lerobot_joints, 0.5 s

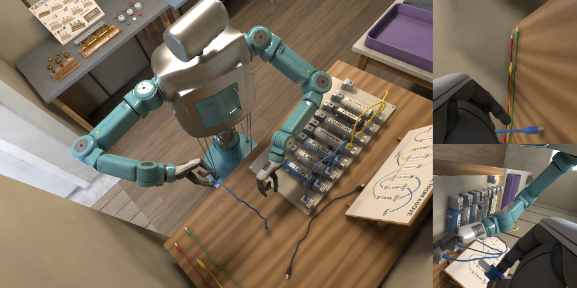R joints 90 74 -81 120 132 -40 -115, 455 -171 335, 72 45 -54, -53 85 0, 2, tips 16 35 124, 16 60 126, 7 45 62. L joints 58 34 -78 102 35 -29 -21, 523 14 114, 66 -12 -74, 0 99 -16, 18, tips 15 -24 125, 16 -70 125, 6 -44 74. Torso joints 358. Base. Camera 795 -135 1147, -50 4 -87, 42 89 -20
{"right_j1.pos": 90.2, "right_j2.pos": 73.8, "right_j3.pos": -81.4, "right_j4.pos": 119.9, "right_j5.pos": 131.7, "right_j6.pos": -39.7, "right_j7.pos": -115.3, "right_grip.pos": 2, "right_thumb_x.pos": 16.2, "right_thumb_y.pos": 35.3, "right_thumb_z.pos": 124.4, "right_index_x.pos": 16.4, "right_index_y.pos": 60.3, "right_index_z.pos": 125.7, "right_middle_x.pos": 6.7, "right_middle_y.pos": 45.0, "right_middle_z.pos": 62.4, "left_j1.pos": 58.3, "left_j2.pos": 33.8, "left_j3.pos": -78.1, "left_j4.pos": 101.7, "left_j5.pos": 35.1, "left_j6.pos": -29.0, "left_j7.pos": -21.2, "left_grip.pos": 19, "left_thumb_x.pos": 15.0, "left_thumb_y.pos": -24.0, "left_thumb_z.pos": 124.7, "left_index_x.pos": 15.5, "left_index_y.pos": -70.0, "left_index_z.pos": 125.4, "left_middle_x.pos": 6.2, "left_middle_y.pos": -43.6, "left_middle_z.pos": 74.1, "t1.pos": 357.8, "forward.pos": 0.0, "left.pos": 0.0, "turn_left.pos": 0.0}

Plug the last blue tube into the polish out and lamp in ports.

{"right_j1.pos": 86.7, "right_j2.pos": 70.9, "right_j3.pos": -82.2, "right_j4.pos": 117.6, "right_j5.pos": 130.4, "right_j6.pos": -37.2, "right_j7.pos": -117.8, "right_grip.pos": 0, "right_thumb_x.pos": 18.4, "right_thumb_y.pos": 52.4, "right_thumb_z.pos": 118.4, "right_index_x.pos": 18.7, "right_index_y.pos": 43.1, "right_index_z.pos": 119.5, "right_middle_x.pos": 6.7, "right_middle_y.pos": 45.0, "right_middle_z.pos": 62.3, "left_j1.pos": 52.1, "left_j2.pos": 28.5, "left_j3.pos": -74.4, "left_j4.pos": 96.7, "left_j5.pos": 28.7, "left_j6.pos": -30.0, "left_j7.pos": -16.3, "left_grip.pos": 18, "left_thumb_x.pos": 15.0, "left_thumb_y.pos": -23.8, "left_thumb_z.pos": 124.9, "left_index_x.pos": 15.4, "left_index_y.pos": -70.4, "left_index_z.pos": 125.4, "left_middle_x.pos": 6.3, "left_middle_y.pos": -43.3, "left_middle_z.pos": 73.7, "t1.pos": 357.9, "forward.pos": 0.0, "left.pos": 0.1, "turn_left.pos": 0.0}
